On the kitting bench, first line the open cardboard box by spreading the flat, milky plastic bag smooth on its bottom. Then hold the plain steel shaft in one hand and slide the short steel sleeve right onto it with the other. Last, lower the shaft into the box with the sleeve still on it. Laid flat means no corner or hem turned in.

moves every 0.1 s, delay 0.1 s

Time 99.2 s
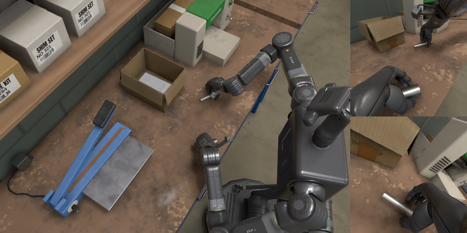C557 R553814487496600506450493586043t515518624i521576625m504576626r487577622l473578610e629748508 L547814415540588525553500415025t515475624i524434626m506434625r491459558l479459552e550800309

hold
Rt501505500i500495500m500494500r500495500l500497500 Lr500499499
Rt500505500
Ri500495500m500494500r500495500
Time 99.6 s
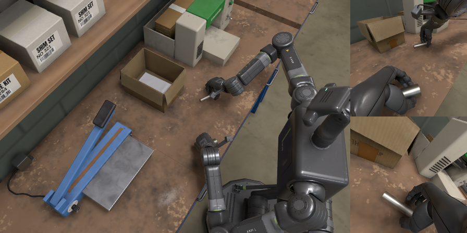C557 R553814487496600506450493586040t515518625i521574625m504573626r487574622l473577610e629748509 L547814415540588525553500415025t515475624i524434626m506434625r490458557l478459551e550800309

Rt500505500i500495500m500494500r500495500l500497500
Rt501506500i500495500m500494500r500495500
Rt501506500i500495500m500494500r500495500l500497500
Rt501507500i500495500m500494500r500495500l500497500
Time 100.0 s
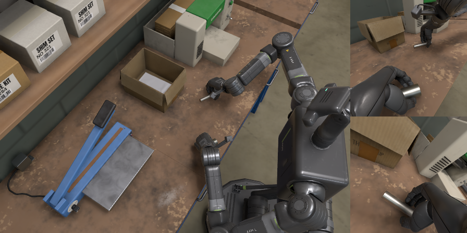C557 R553814487496600506450493586031t514520625i521568625m504565626r487568622l473573610e629748508 L547814415540588525553500415025t515475624i524434626m506434625r490458556l478459551e550800309

Rt500507500i500495500m500494500r500495500l500496500
Rt500507500i500494500m500494500r500495500l500496500
Rt500508500i500494500m500499500r500494500l500495500
Rt500508499i500494500r500494500l500495500
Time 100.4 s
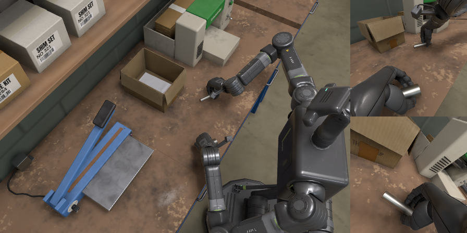C557 R553814487496600506450493586021t515525625i521561626m504559626r487562622l473569610e629748508 L547814415540588525553500415025t515475624i524434626m506434625r490458556l478459551e550800309

Rt500504499i500499500m500498499r500494500l500493500
Rt502516495i500493497m501494498r500494500l500490499
Rt503529489i499486494m501490496r501495498l500490499
Rt505539483i499482491m501489495r501494497
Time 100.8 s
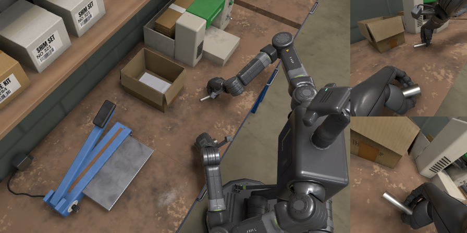C557 R553814487496600506450493586016t515527625i521558625m504558625r487557623l472559609e629748508 L547814415540588525553500415025t515475624i524434626m506434625r490458556l478459551e550800309

Ri499482492r501493497
Rt504537484i499481492r501495498
Rt503536484
Rr501495498
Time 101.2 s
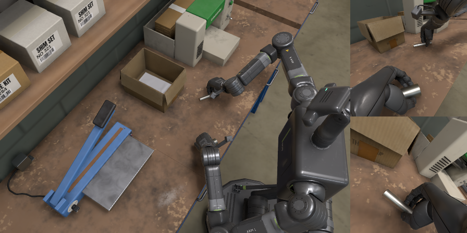C557 R553814487496600506450493586014t517529624i523559625m504558625r488556622l472555609e629748508 L547814415540588525553500415025t515475624i524434626m506434625r490458556l478459551e550800309

Ri497480491
hold
R501500498 L499498499
R501497498 L498495500
R500492498 L496488501500501501500
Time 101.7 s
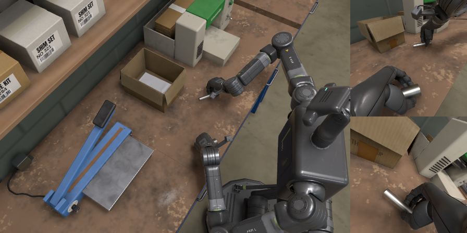C557 R553814487496600506450493587014t517529624i523559625m504558625r488556622l472555609e629748508 L547813415540588525553500415025t515475624i524434626m506434625r490458556l478459551e550799309

R499485497499499501500 L494481502
R497480493498498502500 L491476500501501504500t504475492r500499499
R495479489497498504500t501535484m500489495 L490472497502501508500
R493480483496496505500e500494500 L489470493503502512500
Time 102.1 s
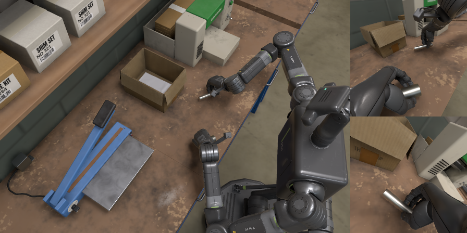C557 R552808485494600504449494586014t517529624i523559625m504558625r488556622l472555609e630747509 L543805416535590525551504414025t515475624i524434626m506434625r490457556l478459551e546795311

R491482479495495507500e501493501 L488470489503503515500
R490486476493494508500 L488472487504503518500
R490488475492494509500 L488471486505503519500
R490488475493494509500 L488472485505503519500
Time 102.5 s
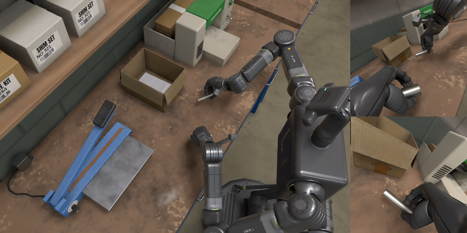C557 R547803476484598494443495582014t517529624i523559625m503557625r488556622l472555609e630745509 L537793412514594530545521413025t515475624i524434626m506434625r490457556l478459551e543790306

R490488475493494509500 L488472485504504519500
R489488475493494508500 L488473486504504519500
R489488476493494508500t500535485 L488473486504504519500
R489488475493494509500 L488473485505503520500
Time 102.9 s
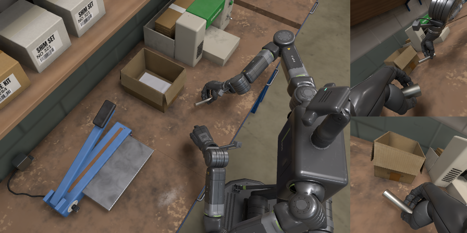C557 R542799465473595483436496577014t517529624i523559625m503557625r488556622l472555609e628746509 L531782406490593536532537413025t515475624i524434626m506434625r490457556l478459551e541785300

R489488475492494509500 L488474485505503520500
R489488474492493509500 L488474485505504519500
R489488475493494509500 L488473485504504519500
R489489475493494508500 L487473485504503519500
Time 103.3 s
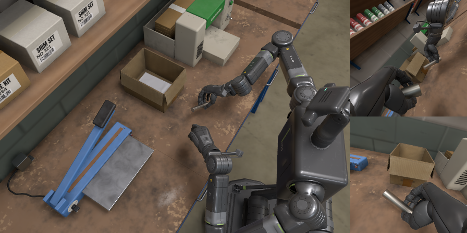C557 R537794455464588470430495572014t516529624i523559625m503557625r488556622l472555609e626746508 L524771401466584543515550415025t516475624i524434626m506434625r490457556l478459551e541781292

R489488476493494508500 L488474485505503519500
R489489475492494509500 L487475485505504519500
R489489475492494509500e491502498 L487475485504504519500
R489489475493494509500e489501498 L487474485504503520500
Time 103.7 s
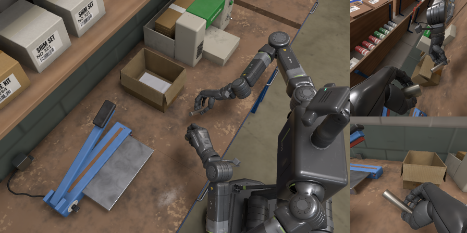C557 R532790445457580458425494566014t516529624i523559625m503557625r488556622l472555609e622748508 L518760396448569550496557418025t516475624i524434626m506434625r490457556l478459551e543778283

R488488475493493509500e488502497 L487474485505503520500
R489489475493493508500e489504498 L487476486505504519500
R488489475492494508500e487506497 L487476487505504518500
R489489476492494509500e487507496 L490480491504503516500
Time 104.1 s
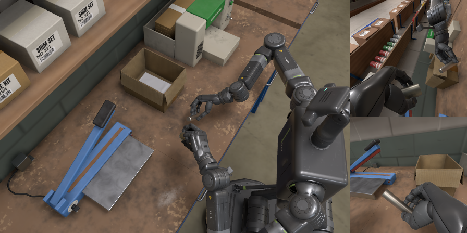C557 R526786434452570446420491559014t516529624i523559625m503557625r488556622l472555609e617749507 L512749391434549557476559422025t516475624i524434626m506434625r490457556l478459551e546773275

R489490476493494509500e486509495 L493485497503502513500
R489489476493494509500t500535485i497479491r501494497e485510494 L497492505502501509500
R488488476492494509500e485510494 L500497512t501475492m501510496
R489491477493494508500e485510494 L503505516501500502500
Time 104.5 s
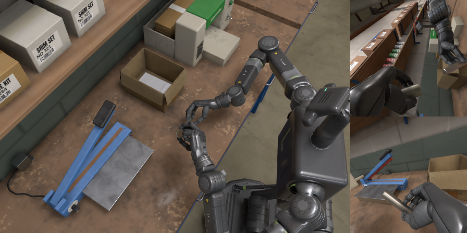C557 R521782423450557435416487553014t513527625i529555624m503557625r488557622l472555609e611753505 L510745392429538560467557425025t516475624i524434626m506434625r490457556l478459551e545773276

R491491480494495507500e486510493 L504509516
R494492484495496506500e489507494 L505512514
R496494488496497504500t507537485i491486492m501491496r500493497 L504512511
R498496493 L504511508
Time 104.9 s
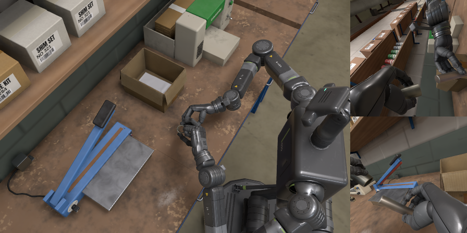C557 R517779417449548429415483549014t511526625i527554624m503557625r488558622l472555609e606756503 L511750398429537560467557425025t515475624i524434626m507434625r490457556l478459551e545780282

Rt508536486i493486493 L503508505
Rt509537485i499485494r501496498 L502504502
Rt509538484
Ri501483493
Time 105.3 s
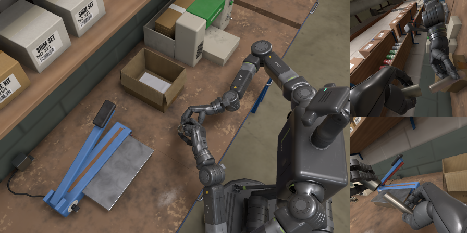C557 R517778416450548428414483549015t513528624i519559625m503557625r488555620l472555609e606756503 L511753400429537560467557425025t515475624i524434626m507434625r490457556l478459551e545782284

Ri501481491m501490495r500498499
Rt506536485r500499500 Lt503475492i497515495
hold
Ri498480491r500498499
